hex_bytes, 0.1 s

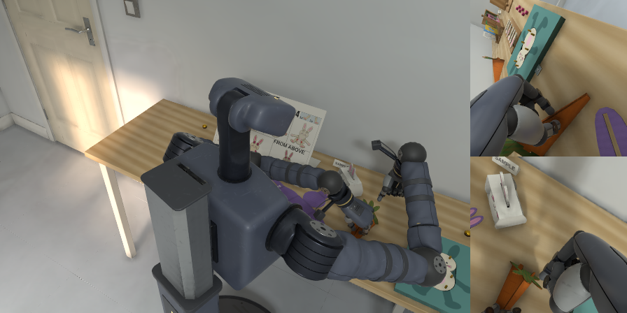R 479 882 864, -34 91 -25, 54 40 74, 0, tips 21 44 80, 18 43 123, 6 44 74, -10 40 66, -23 39 60. L 400 958 796, 21 94 26, -78 0 63, 2, tips 16 -35 124, 16 -60 125, 6 -44 67, -10 -42 60, -22 -40 55. Base. Camera 987, 0 63 78, 100 0 0

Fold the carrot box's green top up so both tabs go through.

7787D878E800800800FFF800800800800800800800800800800800800800800800800800800800800800ECF8008167FE7F57EB7FE800800800800800800800800800800800800
